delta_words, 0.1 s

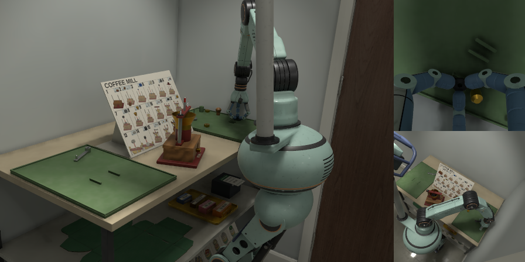R 236 544 1864, 0 100 0, -83 0 56, 17, tips 0 -16 133, 15 9 133, -15 8 133. Base. Camera 563, 2 32 95, 100 -6 0

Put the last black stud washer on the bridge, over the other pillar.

R close 6t500502500i497498500m504499500 B500500500
